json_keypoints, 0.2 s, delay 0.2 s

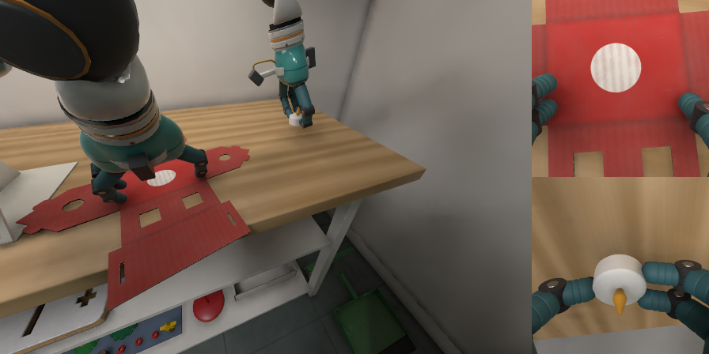R 474 -321 48, -8 -25 -96, 95 -32 0, 30, tips 0 -25 130, 12 23 130, -12 20 130. L 452 -18 19, 52 0 -85, -8 -100 -5, 102, tips 0 58 146, 12 -59 147, -12 -62 146. Base. Head -32 39. Camera 174 -44 205, 66 -41 -63, -53 -85 0
{"right": {"points": [483.3, -290.8, 163.5, 450.2, -313.3, 47.6, 497.3, -329.0, 47.9], "thumb": [0.0, -25.4, 129.7], "index": [11.5, 22.9, 130.0], "middle": [-11.5, 19.9, 130.2]}, "left": {"points": [389.1, -18.4, 121.6, 447.0, -78.9, 16.3, 456.9, 42.1, 22.4], "thumb": [0.0, 58.2, 145.8], "index": [11.5, -59.3, 146.9], "middle": [-11.5, -61.7, 146.2]}, "base": [0.0, 0.0, 0.000], "head": [-0.554, 0.679]}

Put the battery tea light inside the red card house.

{"right": {"points": [484.0, -291.8, 163.3, 458.0, -316.6, 47.5, 490.9, -327.6, 47.6], "thumb": [0.0, -19.8, 127.4], "index": [11.5, 16.3, 127.4], "middle": [-11.5, 16.9, 129.0]}, "left": {"points": [378.2, -71.4, 115.3, 432.9, -132.0, 8.4, 446.7, -11.4, 16.2], "thumb": [0.0, 62.2, 145.8], "index": [11.5, -58.4, 146.7], "middle": [-11.5, -54.7, 147.2]}}
